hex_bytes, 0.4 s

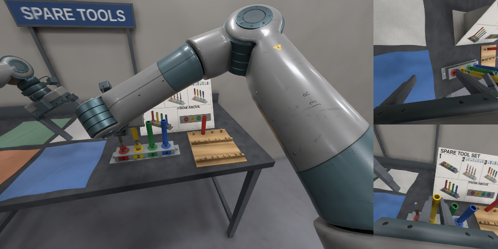R -212 279 469, -14 53 83, 99 0 16, 21. L -426 320 472, 42 91 8, 88 -42 19, 128. Base. Head -11 32. Camera 450, 0 53 85, 100 0 0

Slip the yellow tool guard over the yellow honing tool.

79E7F683E800800800E9B800800800800800800000800800800800800
